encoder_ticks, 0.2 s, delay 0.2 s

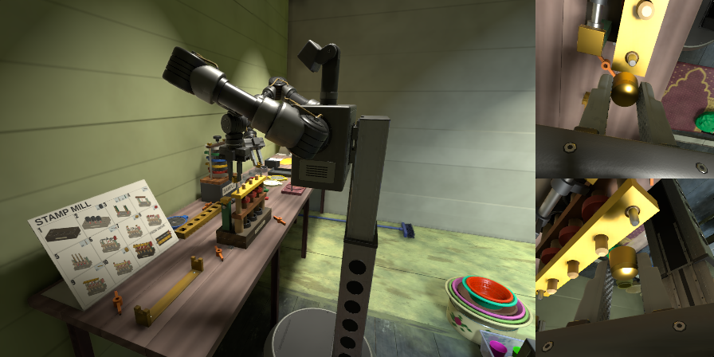R joints 120 25 -122 119 -40 40 -137, 374 -111 302, -42 28 -86, -55 -84 0, 25. L joints 120 20 -106 136 -66 15 117, 368 135 298, 0 1 -100, -100 -1 0, 25. Torso joints 803. Base. Camera -98 996 591, 34 -89 -29, -93 -36 1
3413,2337,657,3400,1588,2498,485,25,3410,2270,843,3597,1292,2224,3374,25,803,0,0,2048

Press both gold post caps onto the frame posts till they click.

3394,2347,631,3412,1581,2489,415,0,3382,2238,841,3603,1298,2187,3407,0,804,0,0,2048
